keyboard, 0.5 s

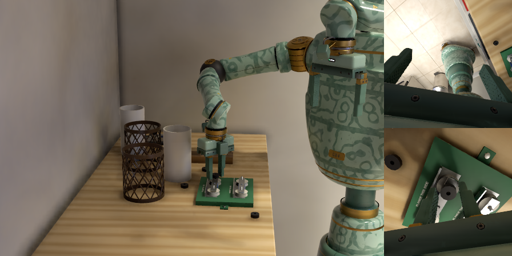R 74 645 1709, 0 100 0, 83 0 56, 34. L 325 314 1267, 0 100 0, -64 0 77, 110. Base. Camera 1593, 0 28 96, 100 0 0

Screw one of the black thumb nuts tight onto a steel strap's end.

R> a1 s1 q64
